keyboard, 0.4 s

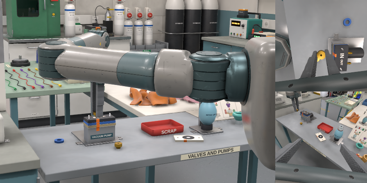R 474 292 1551, -74 51 44, 53 3 85, 128. L -138 430 1591, -1 100 1, -53 -1 85, 25. Base. Camera 568, 0 22 98, 100 -2 0

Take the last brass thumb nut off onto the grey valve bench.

L> d6 f42 s10 e16 x25
